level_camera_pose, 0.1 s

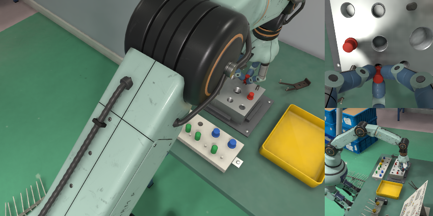R 231 517 467, -1 100 0, -34 0 94, 9, tips 0 -13 146, 10 6 146, -11 6 146. Base. Camera 591, -1 82 57, 100 2 0
R558629367499600500466500594009t500500500i500500500m500500500 B500500500

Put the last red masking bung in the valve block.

R558631367500600500466500594000t500507497i491495495m508495495
